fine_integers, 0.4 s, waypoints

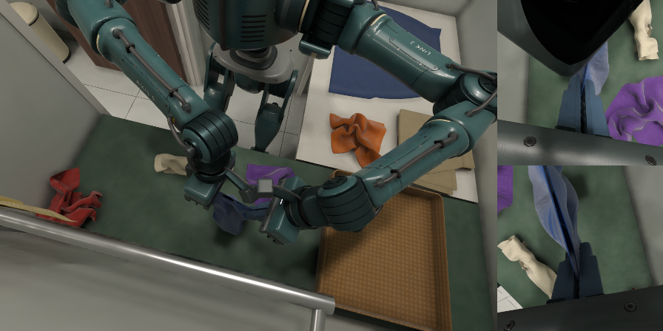R 499 136 1037, 22 0 -98, 98 -2 22, 2. L 494 233 1050, 17 -53 -83, -98 1 -21, 2. Base. Camera 577 235 1530, -34 -11 -93, -41 91 5
49854,13591,103742,21271,20912,2351,222,49431,23348,105001,19007,-20427,7644,243,0,0,0

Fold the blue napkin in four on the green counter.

51987,13854,101451,20209,21023,3835,0,50861,23628,102683,19564,-20672,8918,517,3,2,0
